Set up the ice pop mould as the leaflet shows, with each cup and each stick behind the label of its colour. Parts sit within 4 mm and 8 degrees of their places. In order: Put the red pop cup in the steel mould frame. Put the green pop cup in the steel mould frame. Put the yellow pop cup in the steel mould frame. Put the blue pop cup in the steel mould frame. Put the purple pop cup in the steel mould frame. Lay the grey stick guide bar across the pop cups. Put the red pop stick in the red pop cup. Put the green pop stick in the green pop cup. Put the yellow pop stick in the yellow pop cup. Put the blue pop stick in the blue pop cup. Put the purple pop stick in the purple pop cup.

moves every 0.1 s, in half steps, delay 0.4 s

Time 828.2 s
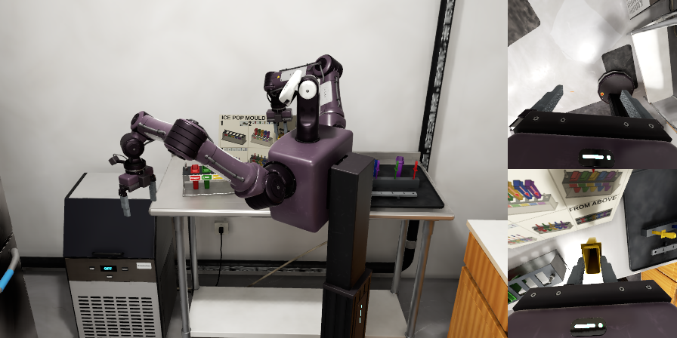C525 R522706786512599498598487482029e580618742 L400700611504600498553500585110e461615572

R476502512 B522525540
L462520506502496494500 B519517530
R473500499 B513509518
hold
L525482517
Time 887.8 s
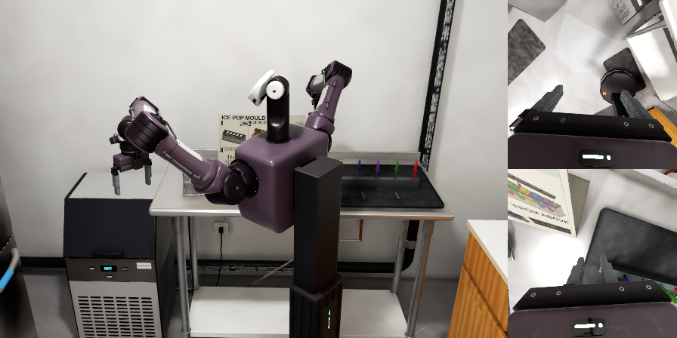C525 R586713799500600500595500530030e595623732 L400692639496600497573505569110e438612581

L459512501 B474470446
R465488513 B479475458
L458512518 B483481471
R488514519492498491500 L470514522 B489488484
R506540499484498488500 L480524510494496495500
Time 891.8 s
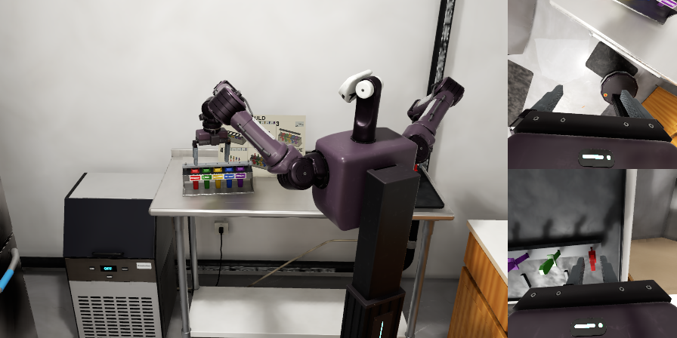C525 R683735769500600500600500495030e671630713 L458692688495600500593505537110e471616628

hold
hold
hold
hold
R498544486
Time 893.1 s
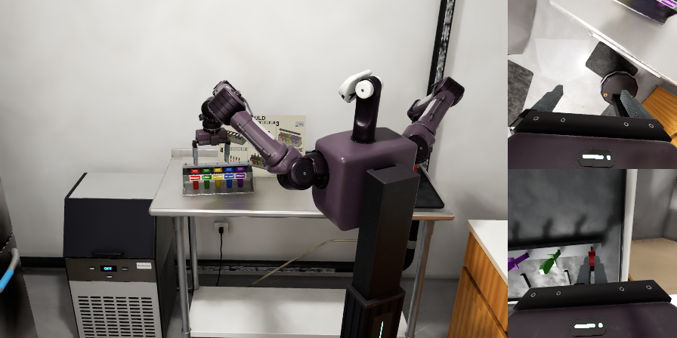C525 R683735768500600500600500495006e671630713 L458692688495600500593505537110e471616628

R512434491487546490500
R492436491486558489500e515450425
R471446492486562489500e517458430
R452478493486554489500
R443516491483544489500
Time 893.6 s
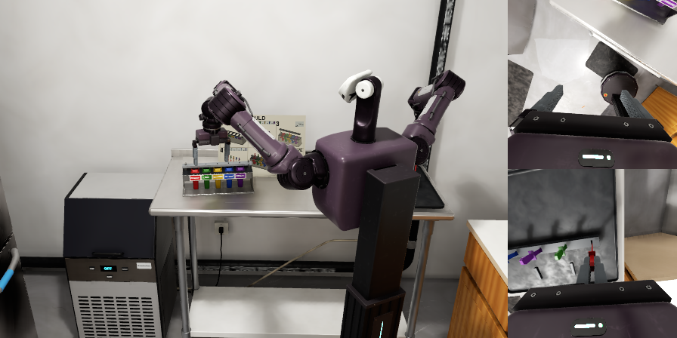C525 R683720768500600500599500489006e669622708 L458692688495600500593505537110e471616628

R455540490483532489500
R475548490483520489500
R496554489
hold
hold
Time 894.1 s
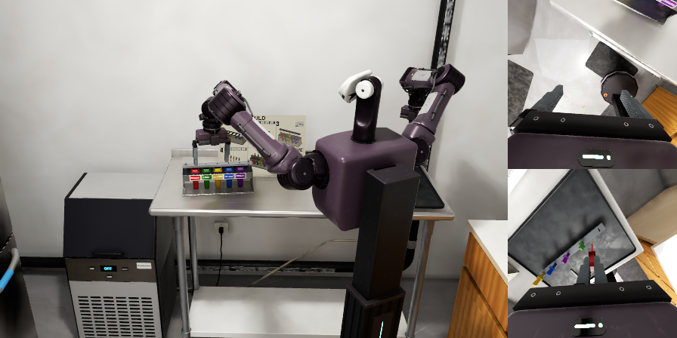C525 R671697767500600499579500438006e665616705 L458692688495600500593505536110e471616628

hold
R512552491483502489500
hold
R515552491 B501502502
B505507510
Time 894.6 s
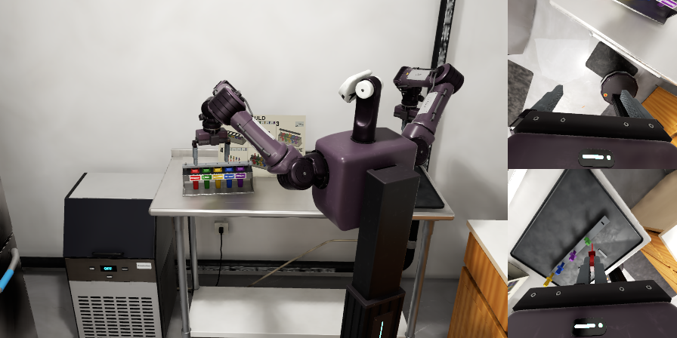C525 R666697767499600499573500432006e665616705 L458692688495600500593505537110e471616628

B511514521
L480528500 B517521532
B522529542
R507554491 L474530500493492492500 B526536551
B532542560
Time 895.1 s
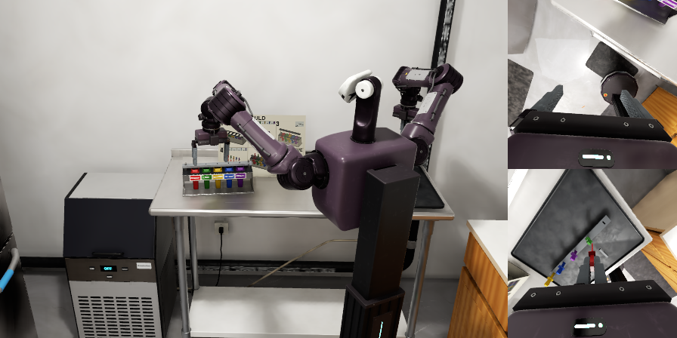C525 R663697768499600500574500432006e662616706 L457691687495600500593505538110e470616627

R527546488 L510516490 B535547567
R538528497492500497500 L536494493499502502500 B538551571
R538502500501500506500 L542460498504504508500 B542556573
R510466503509500512500 L524462496505502509500 B540557573
R491454498510500510500 L507482491 B537555574
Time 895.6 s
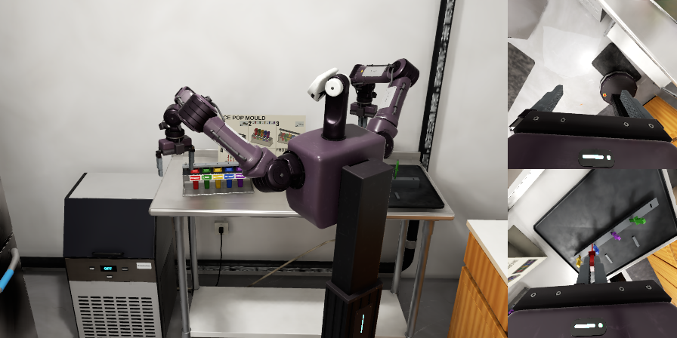C525 R614699783503600497584496446006e628617722 L422695668498600497584503555110e451616610

R502468504505500509500 L518490499 B537555575
R527500521 L537482521498502503500 B535553575
L543478536 B531549572
B528544566
B526540560
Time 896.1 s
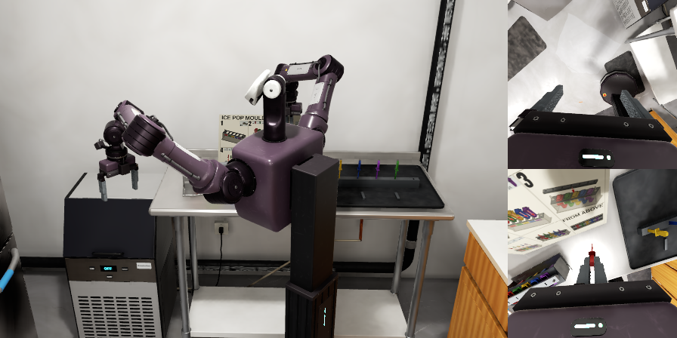C525 R531697788503600499596497472006e571616732 L381694623497600499565503576110e429614570

R482496496 B524535552
R477498497 L486504502 B521529543
B517523533
B511515521
B505506509
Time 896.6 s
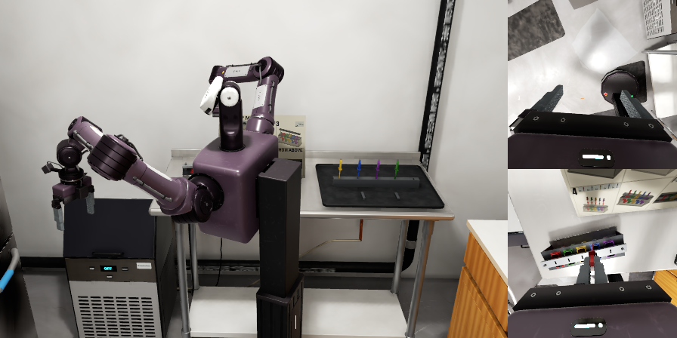C525 R464697777500600499600500498006e515618729 L362692578496600496545505589110e419612537

R500504510496500505500 L508492519
L501494518
hold
R480500497 L488502503501496498500
hold
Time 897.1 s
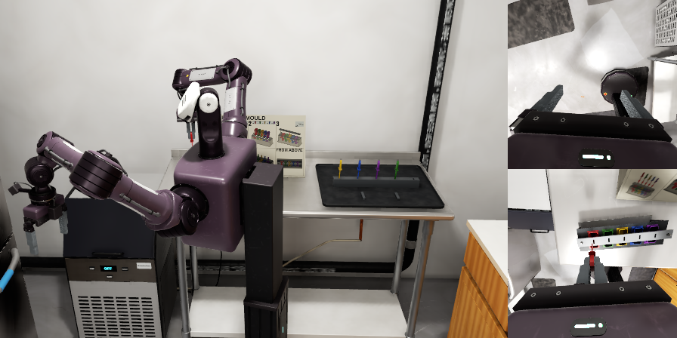C525 R433697764501600500600499509006e491618724 L353693555497600496536504593110e416612522

hold
L503496510
hold
L501496511
R502502507500500500500 L504502508500500500500
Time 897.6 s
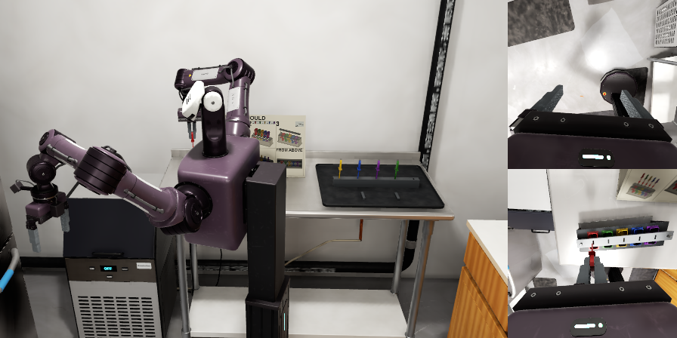C525 R433697765500600500600500509006e491618724 L354692557498600496534505594110e415612523

R502506507
R501514506
R499520504
R496520505498498503500 L498496509
R494514505
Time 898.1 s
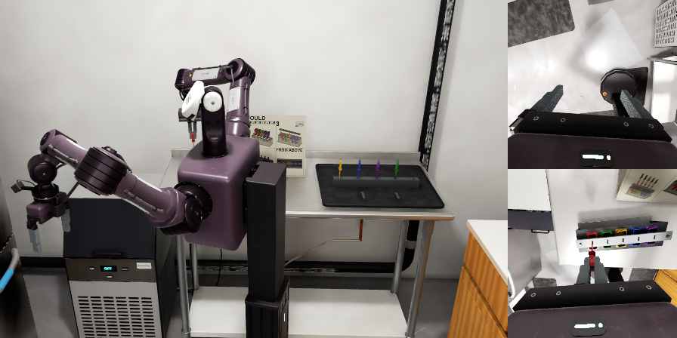C525 R435697765501600501600499509006e492618724 L354693557498600496535505594110e416612523

hold
hold
hold
hold
hold
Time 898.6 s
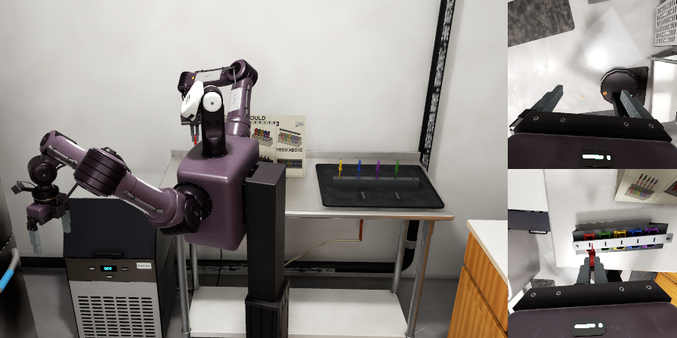C525 R436701765500600501600500510006e494619725 L355693556498600496535505594110e416613522

R492502507
hold
hold
hold
R488502503
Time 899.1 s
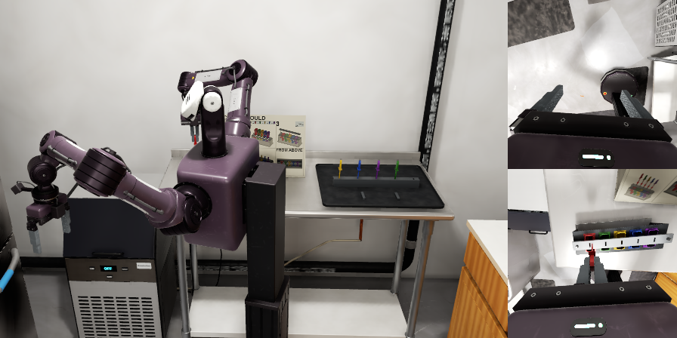C525 R436701765500600501600500510006e494619725 L354693556498600496535505594110e416613522

R486504502
R483504499
R484506498
R486506499
R487508500
R489510501
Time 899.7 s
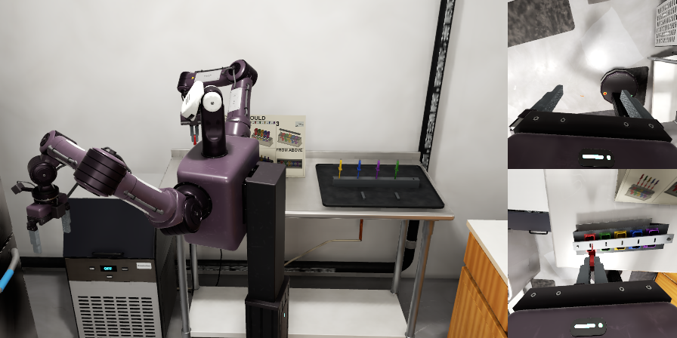C525 R436701765500600501600500510006e494619725 L355693556498600496535505594110e416613522

R490510503
R492510504
R492512504
R492512504
R490510503
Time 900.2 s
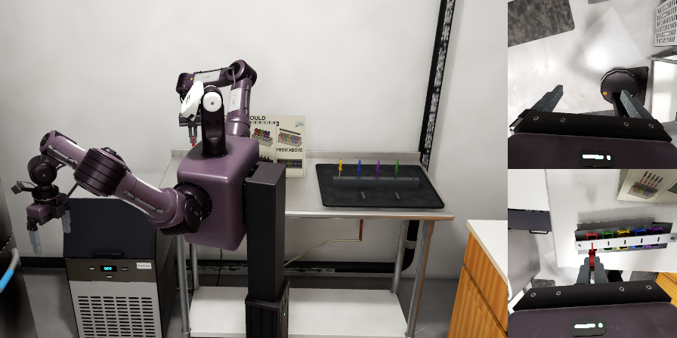C525 R434702764500600501600500510006e493620726 L355693556498600496535505594110e416613522

R490508503
hold
R492504504
hold
hold
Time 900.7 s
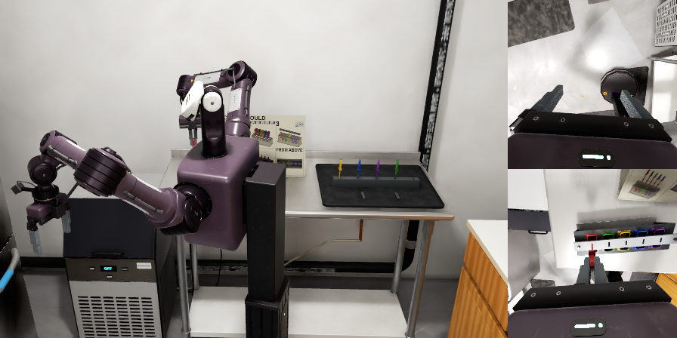C525 R434705765500600501600500509006e493621727 L355693556498600496535505594110e416613522

R492524504
R492546504
R492560507
R492562507
R492556504
R490546503
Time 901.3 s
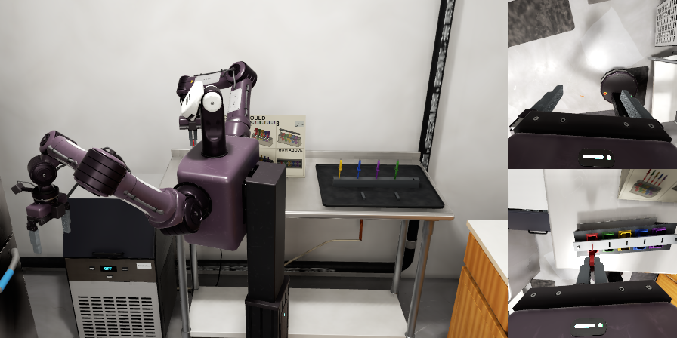C525 R434707764500600501600500510006e494622727 L355693556498600496535505594110e416613522

R490536503
R492528504497500500518
R492516504
hold
hold
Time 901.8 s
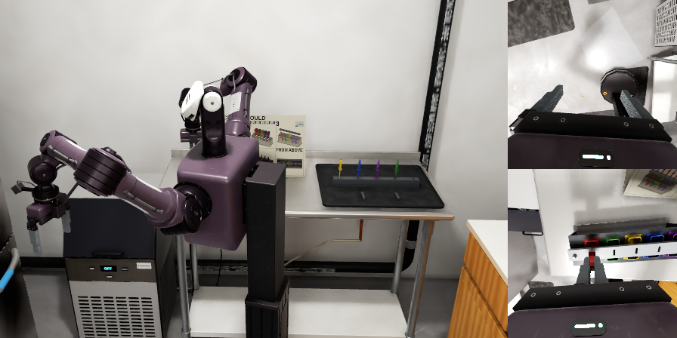C525 R435720765500600501600500510006e493628732 L354693556498600496535505594110e416613522

hold
hold
R492504501
hold
hold
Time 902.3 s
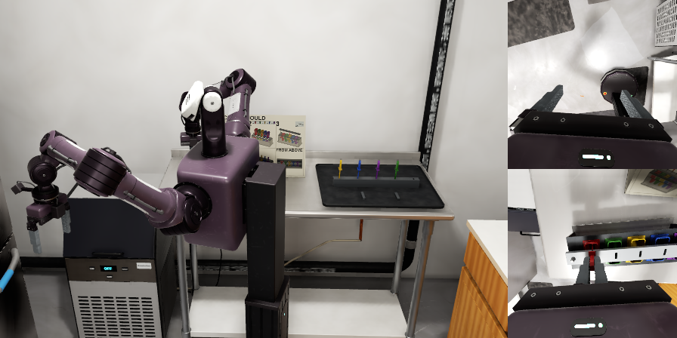C525 R434724765500600501600500510015e493630733 L354693556498600496535505594110e416613522

hold
R490480503
R492456504497498500505
R493450502496480502500
R497460500496458502500
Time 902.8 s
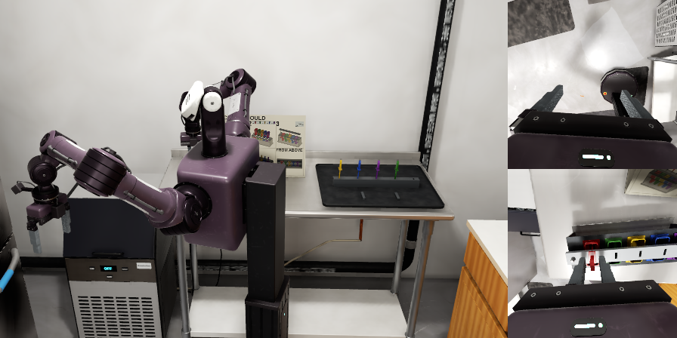C525 R435724765500600501600500510024e493630733 L354693556498600496535505594110e416613522

R503478502497440500500
R509494505497430500500
R509504505496436502500
R505504506496450502500
R499502504497472500500
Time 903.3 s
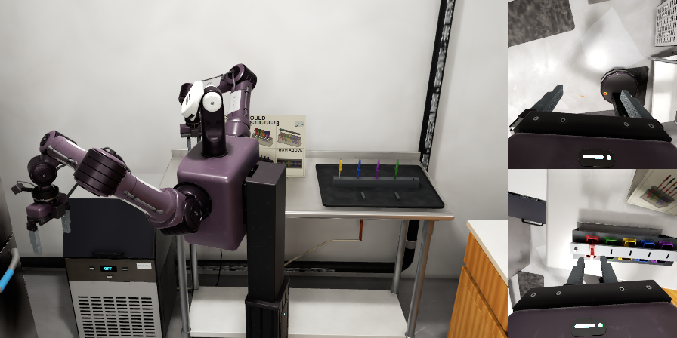C525 R435713765500600501595500531029e493624729 L355693556498600496535505594110e416613522

R493502502
hold
hold
hold
B497496495
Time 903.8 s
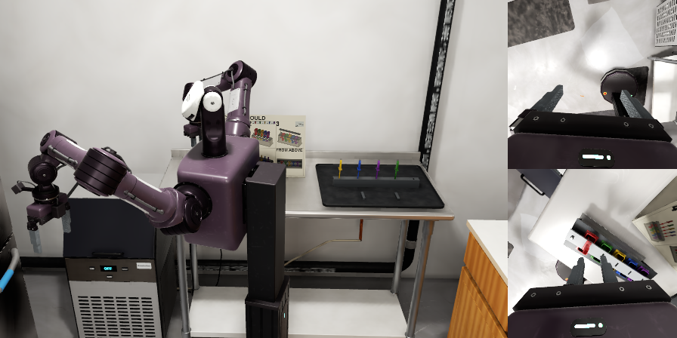C525 R439713765501600500572499570029e493620726 L355693556498600496535505594110e416613523

B493490485
B487483474
B481476463
B476470454
L503492515 B471465446
L499496512 B467461439
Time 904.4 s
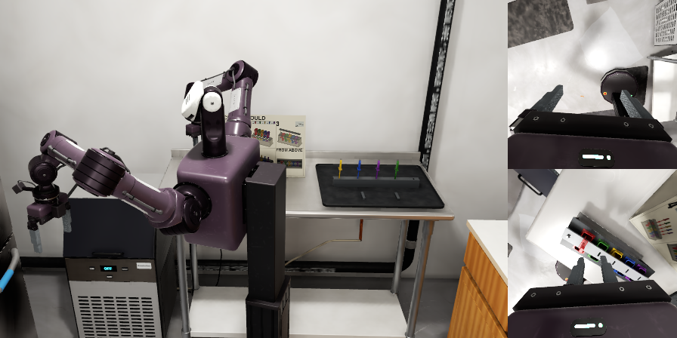C525 R443713767501600501573499568029e497620727 L355693559498600496537504593110e416613525

R489502501498500503500 L498498509502496501500 B464457432
B461455427
B459452424
B458451423
L503498505 B458451421
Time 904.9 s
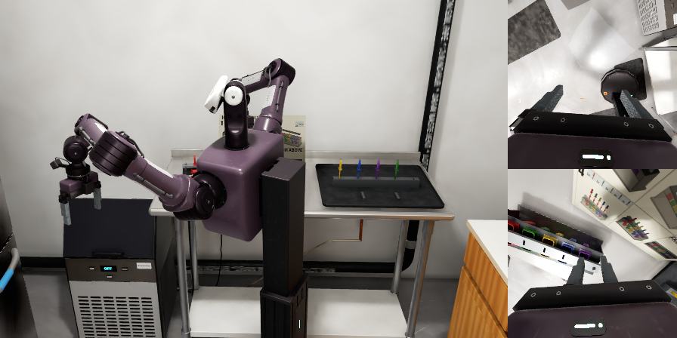C525 R493713784501600500585499553029e539620734 L368693597497600496554505584110e421612551

B459450419
R469500504 L472514503500500497500 B462451421
L455526506 B465455425
L455522503 B469462434
B473469441
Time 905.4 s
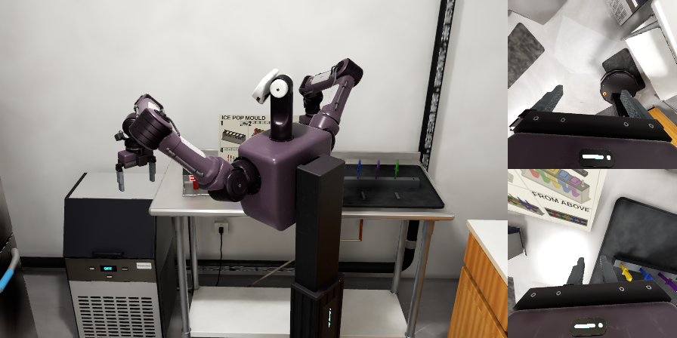C525 R566713790499600500595501530029e602620729 L398691640495600497572505569110e437613586

B476474449
R488492503 B478477459
R480500525498500496500 B483480471
R479512540 B489485482
R492540524486498489500e513474447 L474520530 B495492492
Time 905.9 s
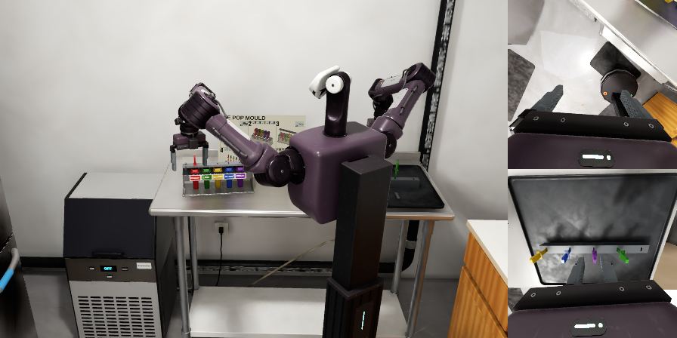C525 R645714776498600499600502501029e654619712 L442692682496600498589505544110e458616617

R510568490477498484500e510478455 L477530507
R512574469474498485500e510482457 L476534492491492493500
R519566466478498486500e514482455 L485538486489492491500
R524556476481498488500 L497534490
R525554484 L500528497
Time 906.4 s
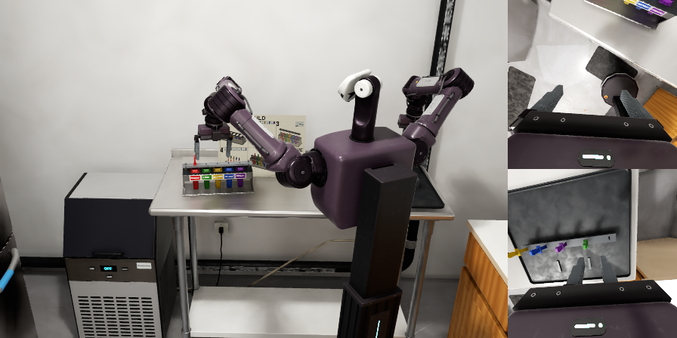C525 R670707768495600507599506490029e671618702 L460689693493600503594506533110e470615631

R520550488483500489500 L496526502490498497500
R517550488 L490526503
L484526500491494495500
R514548483 L484526498
R513542487e516472444 L488522499492496497500
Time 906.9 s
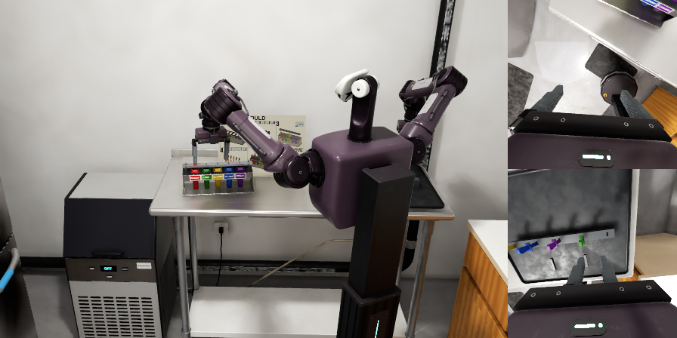C525 R670712765499600501600502491029e669618704 L458692691495600501594504535110e469616631

R506554492 L493522499492498497500
R498572499 L492522501
R490588503485498490500
R488598503483496489500
R494596495
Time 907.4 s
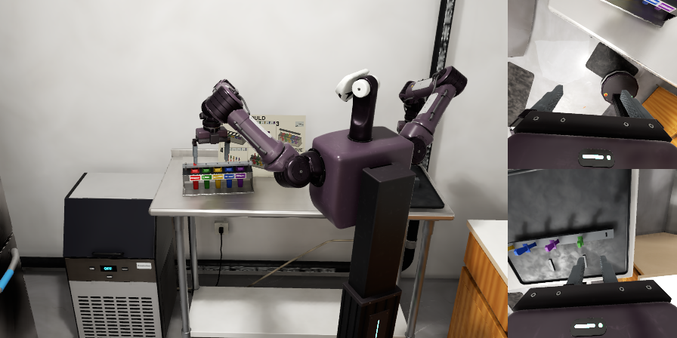C525 R670713765499600501600501491029e668618705 L458692692494600499594505535110e469615632

R507586485481498488500
R516574477
R521562476
hold
hold
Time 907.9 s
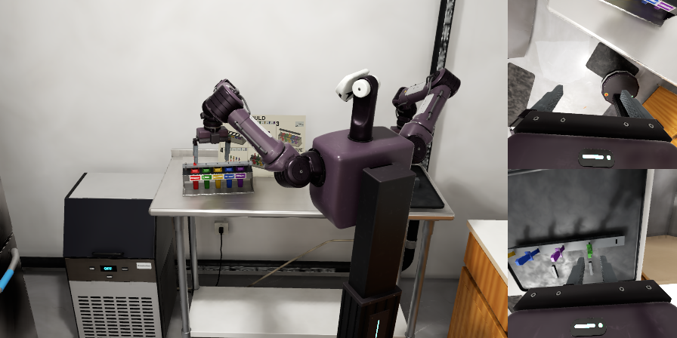C525 R664722770499600501600501492029e666622712 L458692692494600499594506534110e470615633

hold
hold
hold
R521556476
hold
hold
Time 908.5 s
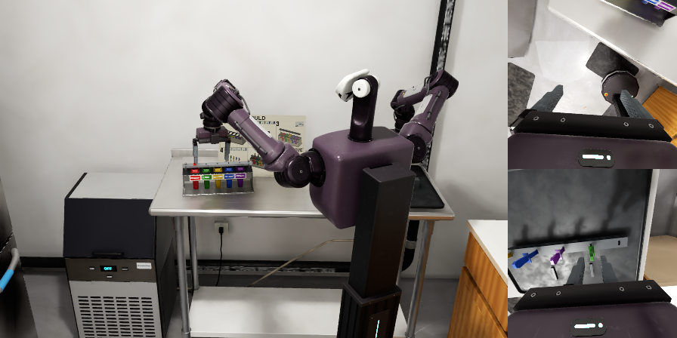C525 R663725770500600500600500493029e665624714 L458692692494600499594506534110e469615633

R521570473
R518584471485498490500
R517588472485496490500
R515588474
R514584475
R514578475485498490500
R514568475
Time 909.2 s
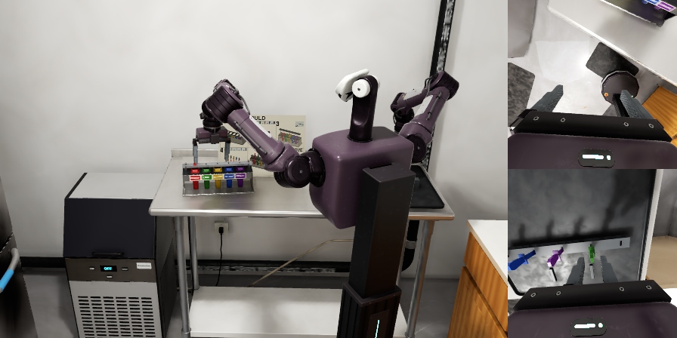C525 R662729769500600500600500493029e666625714 L458692692494600499594506534110e469615633

hold
hold
R516554477483498492471
hold
hold
